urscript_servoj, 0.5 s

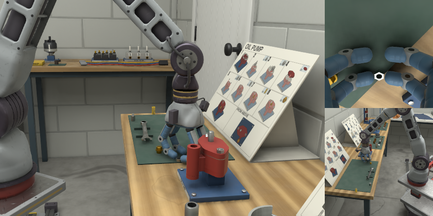R joints 66 20 116 0 44 39, 509 -432 0, 0 0 -100, -27 -96 0, 14, tips 18 -15 131, 18 15 131, -18 15 131, -18 -15 131. Torso joints 231. Camera -215 -723 343, 87 42 -26, 44 -90 2
servoj([1.1578, 0.3427, 2.0316, 0.0013, 0.7625, 0.6834])
rq_move(226)
set_thumb([0.018, -0.015, 0.131])
set_index([0.018, 0.015, 0.131])
set_middle([-0.018, 0.015, 0.131])
set_ring([-0.018, -0.015, 0.131])
set_torso([0.231])

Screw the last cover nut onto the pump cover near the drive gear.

servoj([1.1579, 0.3434, 2.0303, 0.0014, 0.7642, 0.6850])
rq_move(255)
set_thumb([0.018, -0.008, 0.131])
set_index([0.018, 0.006, 0.131])
set_middle([-0.018, 0.012, 0.131])
set_ring([-0.018, -0.012, 0.131])
